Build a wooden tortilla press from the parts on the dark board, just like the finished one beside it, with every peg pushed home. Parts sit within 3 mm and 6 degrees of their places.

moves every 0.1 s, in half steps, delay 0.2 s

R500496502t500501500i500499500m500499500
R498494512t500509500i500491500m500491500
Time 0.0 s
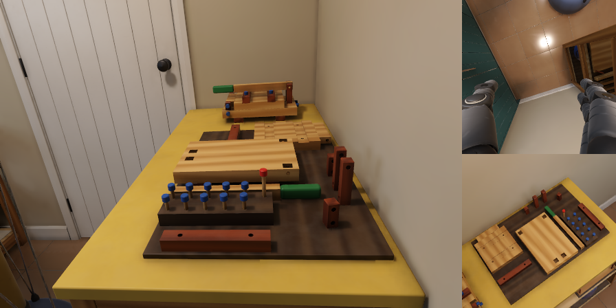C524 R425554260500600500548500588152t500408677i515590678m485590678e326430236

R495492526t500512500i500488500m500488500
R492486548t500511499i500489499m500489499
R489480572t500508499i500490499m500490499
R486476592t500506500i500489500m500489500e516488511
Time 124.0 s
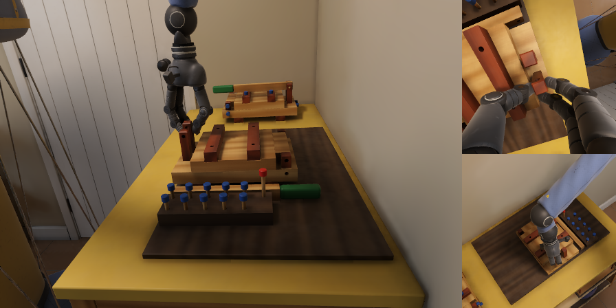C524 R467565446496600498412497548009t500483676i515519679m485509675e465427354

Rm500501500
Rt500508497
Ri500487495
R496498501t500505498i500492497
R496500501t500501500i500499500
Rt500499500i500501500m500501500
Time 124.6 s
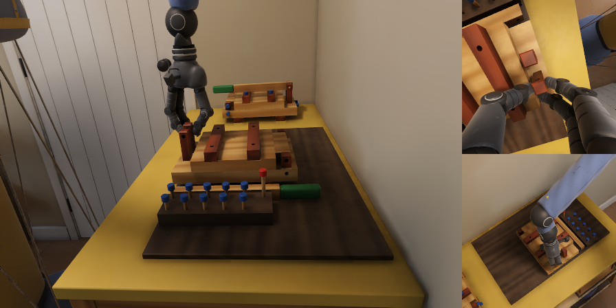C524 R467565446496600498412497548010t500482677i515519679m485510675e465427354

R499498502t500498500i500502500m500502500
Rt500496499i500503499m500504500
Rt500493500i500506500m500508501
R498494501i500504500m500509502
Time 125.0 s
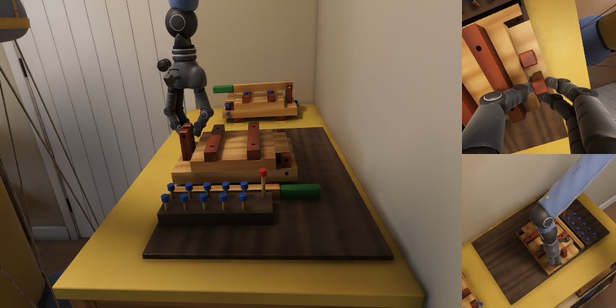C524 R467566446496600498412497548014t500480677i515522679m485512675e465427354

R498484501t500497500i500501500m500508502
R498470499m500506502
R499454490501496498500m500504501
R505446472505492497500e478460446
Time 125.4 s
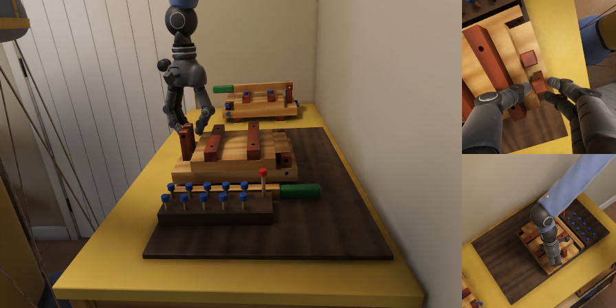C524 R467561445496600499412497547026t500475677i515525679m485522677e465426353

R512446443509486496500
R519454421513482493500
R525470405514478492500
R527490396515478494500e409496371
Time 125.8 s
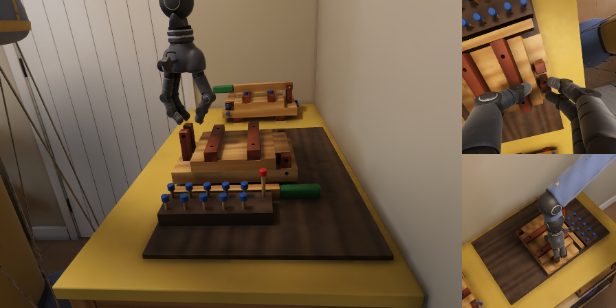C524 R470552434500600505408498539027t500475677i515525679m485523678e456418335

R528498392515478494500e402496379
R528508392517476494500
R523530403517476494500
R519546423517478494500
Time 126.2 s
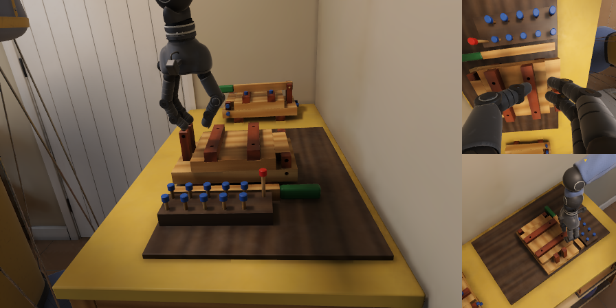C524 R476552411502599517402498522027t500475677i515525679m485523678e436417310

R514562449513484495500e460528467
R508566473509490496500
R503560495503494497500
R499546504
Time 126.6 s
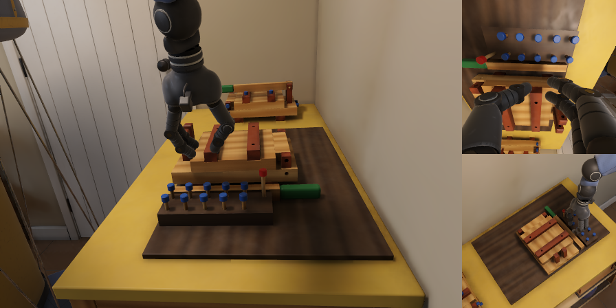C524 R480566399502596527400500509027t500475677i515525679m485523678e426423301

R498530507
R497516503
hold
R497498503
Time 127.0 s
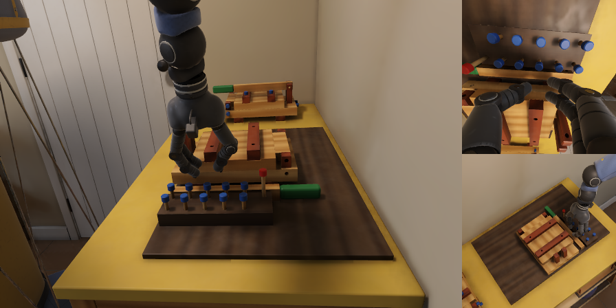C524 R480572400502596527400500508027t500475677i515525679m485523678e428427303

hold
R499498502
hold
hold
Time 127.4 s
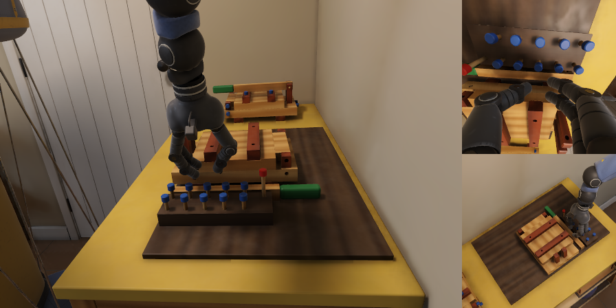C524 R480573400503596527400501508027t500475677i515525679m485523678e428427303

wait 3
R497506505
R498516509
R497522511501502502500
R497524511
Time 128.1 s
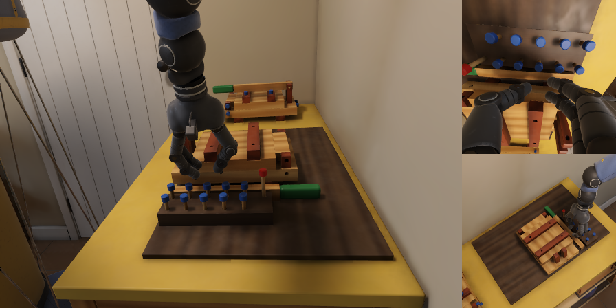C524 R480575400503596527400501508027t500475677i515525679m485523678e429428304

R496520509
R498514509e508506508
R498506507e508502508
R498500509
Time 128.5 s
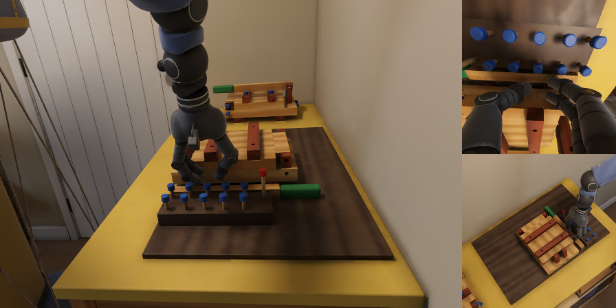C524 R480579402502596527400499509027t500475677i515525679m485523678e431431306

R498498509
R498498507
R498498507
R498496509m500501501
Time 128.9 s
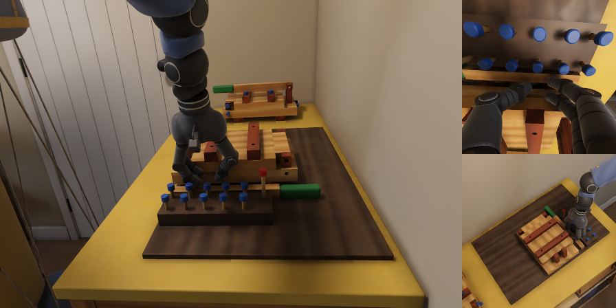C524 R480580403502596527400500509027t500475677i515525679m485523678e432431307

hold
hold
hold
Rm500501500
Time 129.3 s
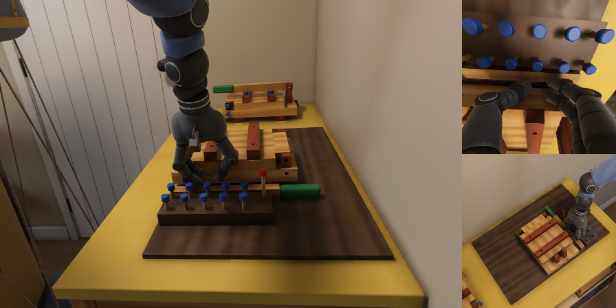C524 R480580404502596527400500509027t500475677i515525679m485524678e432431307

hold
hold
hold
hold
Rm500501501
R498498507
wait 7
Rm500501500
hold
hold
R499496502t500502500i500497499m500498500
R498492499t500505498i500494498m500495499
R496480493t500509497i500492498m500492498
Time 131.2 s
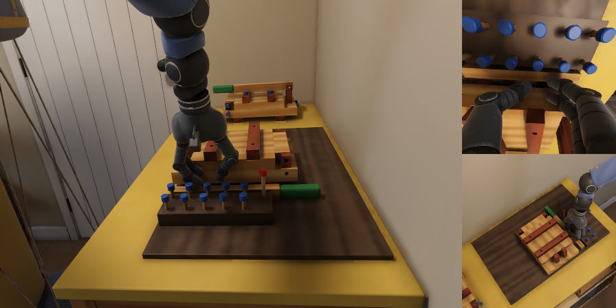C524 R480580404502596527400500509025t500476676i515523678m485524678e432431308

R497468488t500499500i500501500m500499500
R499452488i500503501
R501440489500504500500
R507436494499518502500e486474485
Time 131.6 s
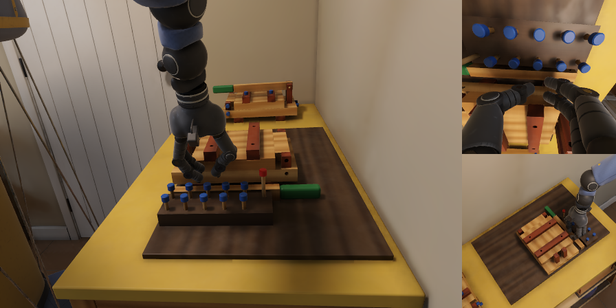C524 R480574402502596527400500509021t500478676i515521677m485521678e429428304

R517440495495532505500m500501500e497474495
R532448498494548508500e508484506
R545458497492562510500e516488512
R553472497493570512500e524496521
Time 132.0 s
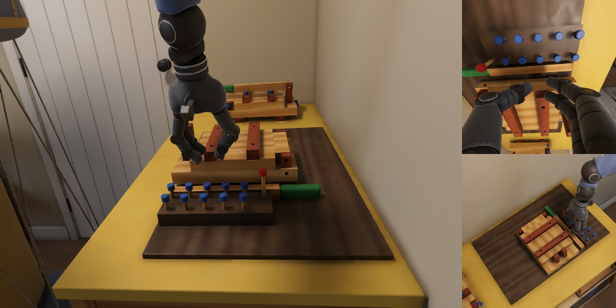C524 R484562400505597524405497531023t500476676i515522678m485522678e427423302

R557480498495574514500e530502527
R561488497497574513500e533502531
R563494496499572513500e533508533
R563494494499572513500e531510531
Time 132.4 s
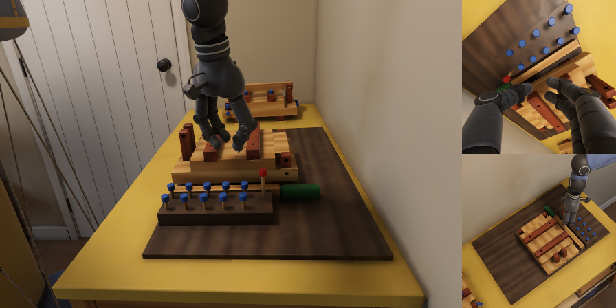C524 R497558399507598518435491576024t500476676i515522678m485522678e433422307

R563496494501572512500e526516528
R561498497503572512500e521518524
R563498494505572511500e518518522
R562498492507574511500e518522522
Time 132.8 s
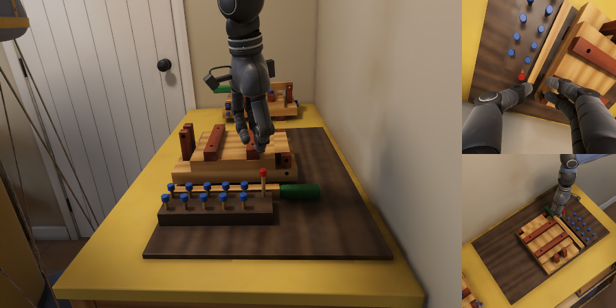C524 R511557397506599516484485598024t500476676i515522678m485522678e439424313

R564494494509574510500e510522516
R563496494510574508500e507524513
R563498494512572505500e504526509
R563496496511572503500e505528511
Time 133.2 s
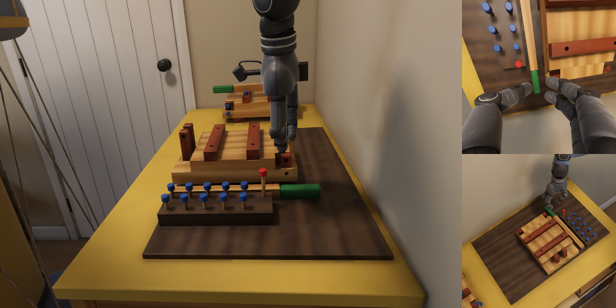C524 R525558395507598518539480590024t500476676i515522678m485522678e442429317

R561498495513572503500e502530508
R559498495513574501500e500530506
R554504494512574499500e494532502
R548514496513572495500e497538503
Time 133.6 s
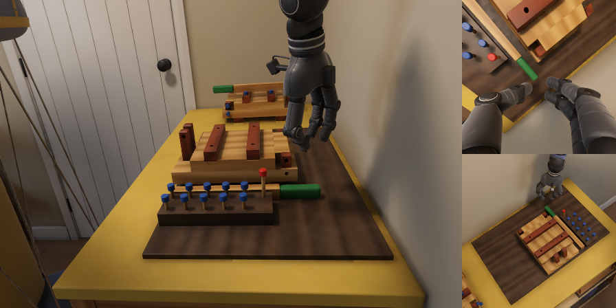C524 R541558394516596522583475549024t500476676i515522678m485522678e442434319

R540530496513572493500e495546503
R532542498513574493500e493554506
R525552500512572491500e494556508
R521552501510568489500e495554512
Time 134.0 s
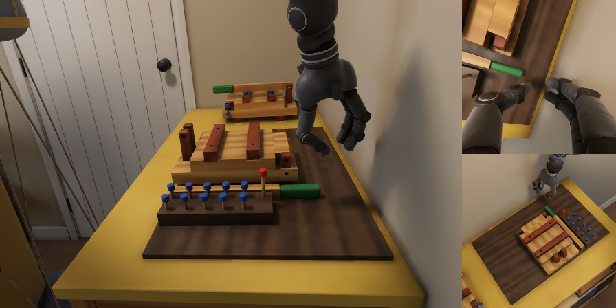C524 R549564393528594519595470504024t500476676i515522678m485522678e441442320

R517548502508562490500e498552517
R511534503504546491500e500540516
R507522502502530493500e502530514
R502506501501514496500e503516510
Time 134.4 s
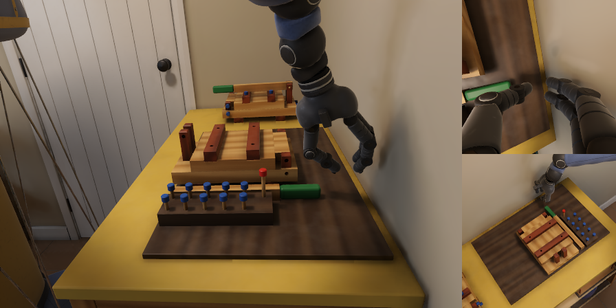C524 R554575392540591509586466461024t500476676i515522678m485522678e441452322

hold
hold
R497498503
hold
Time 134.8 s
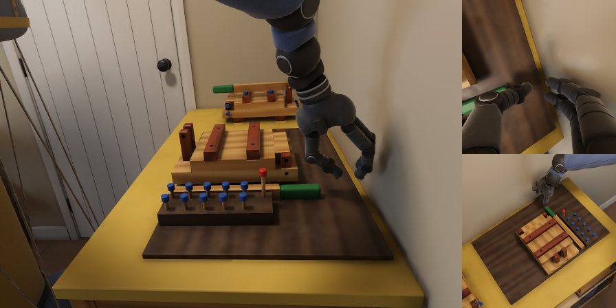C524 R554576392542591507583465456024t500476676i515522678m485522678e441453323

hold
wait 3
R501504502500502500500
R502514501
R503526503500502500500
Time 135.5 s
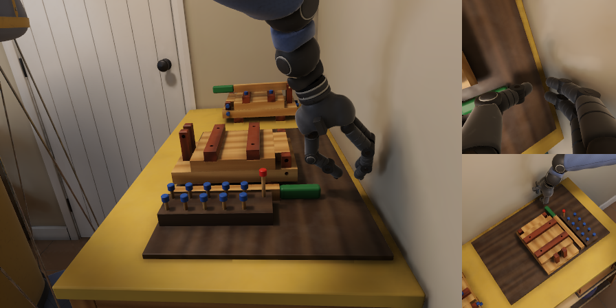C524 R555577392542591507582465455024t500476676i515522678m485522678e441453323

R503532503499502498500
R499532502499502498500
R492526502
R485514504
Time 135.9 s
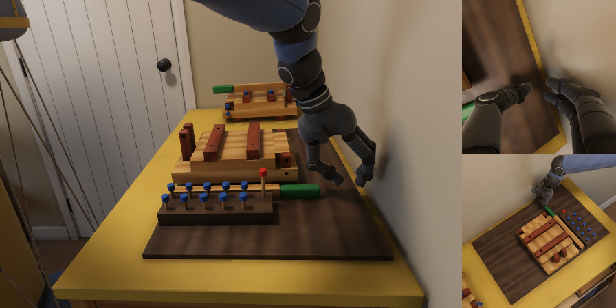C524 R556584393542590506582465454024t500476676i515522678m485522678e442458326

R472506505e494502493
R458500505e488498485
R448498505e482500478
R441498505t500499501e479502476
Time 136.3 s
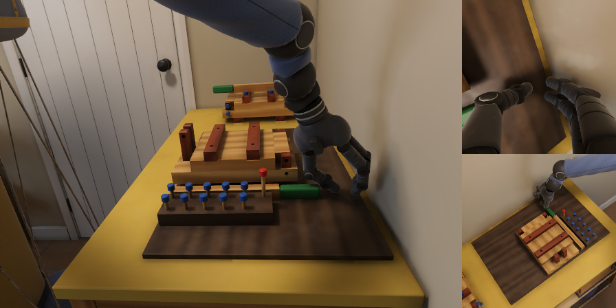C524 R551586393543590506582465454023t500477676i515522678m485522678e440458324

R440498507e477502475
R441496505e477500475
R440496507t500499501e479500476
R440496507t500499501e477500475
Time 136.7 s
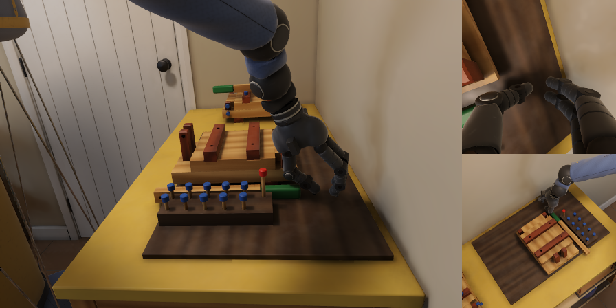C524 R538586394543590506581465454023t500477676i515522678m485522678e435457318

R440498507e478500477
R442498507e478500479
R440498507e478500479
R440498507e478500479
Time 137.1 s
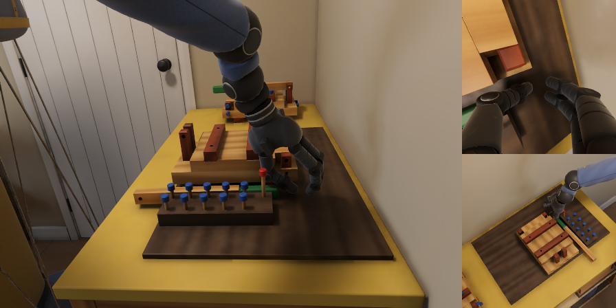C524 R528586395543590506581464454023t500477677i515522678m485522678e430457312

R444496506t500498500e480498480
R460492504
R474488505
R490484503
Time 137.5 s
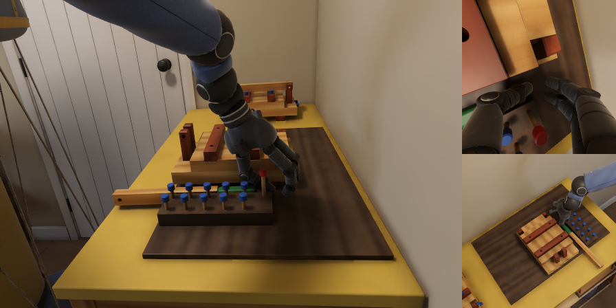C524 R516586396543590506582465454024t500476677i515522678m485522678e426456308

R501486502t500500499
R502490501
Rt500501500
hold
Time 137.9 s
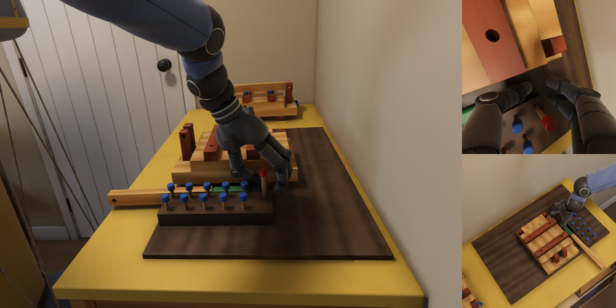C524 R514583397543590506582465454024t500475676i515522678m485522678e425455308

hold
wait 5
R499486502
R499470502502500499500
R496446501504500499500
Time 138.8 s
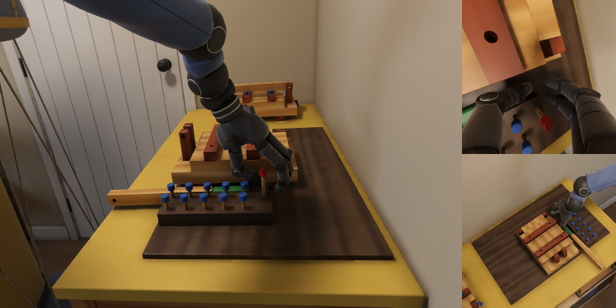C524 R514583397542590506582465454024t500476677i515522678m485522678e425455307

R489426499505500497500e480466472
R476416496508498492500e462460456
R458418490511498487500e434462438
R431440483518496481500e401466422
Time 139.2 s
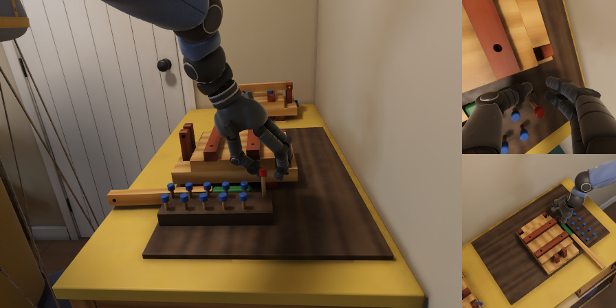C524 R513571396544589509581464453024t500476677i515522678m485522678e420448301

R408464478525494477500
R396488475527494476500
R396496473526494475500
R396502475526492473500
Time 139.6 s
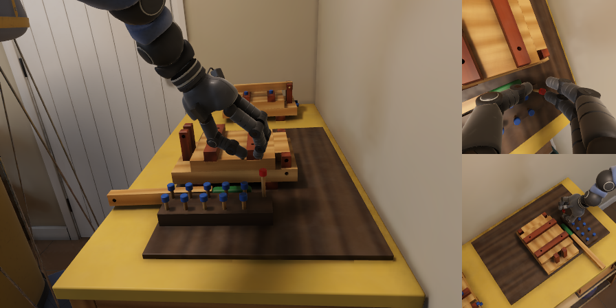C524 R495560392557579524577460450024t500476677i515522678m485522678e397442285

R394502474528492472500
R394506474528494472500
R394514472528494472500
R402528474526494473500
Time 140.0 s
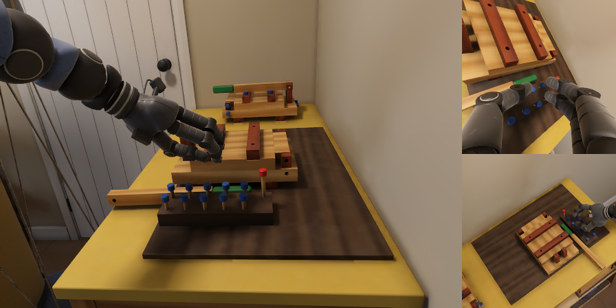C524 R477560388567564538572456446024t500476677i515522678m485522678e378438276

R422546479521494476500e500542508
R448556489516496483500
R472548495510498489500
R485534498505500495500
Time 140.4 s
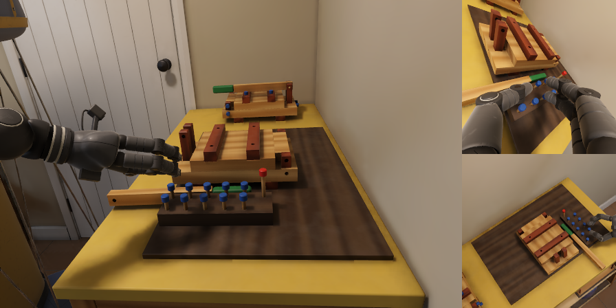C524 R459567383574545550567454442024t500476677i515522678m485522678e376444277

R492514500
hold
hold
R499498502
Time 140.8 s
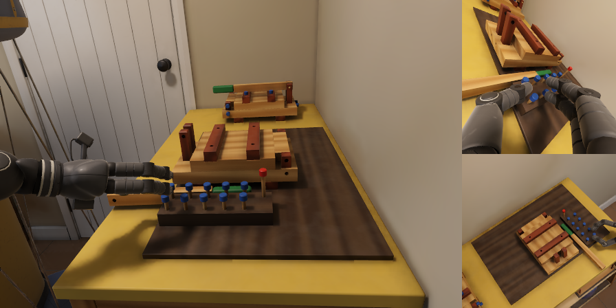C524 R457573383575540552566454440024t500476677i515522678m485522678e377449278

hold
hold
hold
hold
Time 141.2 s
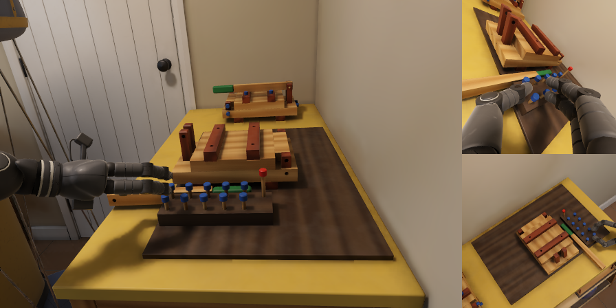C524 R457573383575541552566454440024t500476677i515522678m485522678e377449278

hold
R501502502499500498500
R501510502
R501516502
R501520502500502500500
R499516502
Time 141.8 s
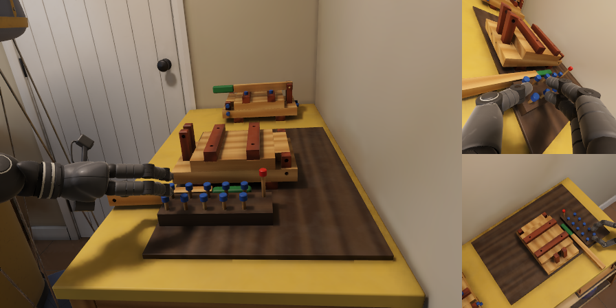C524 R457575383576540552565454440024t500476677i515522678m485522678e378451279

R497510503
hold
hold
hold
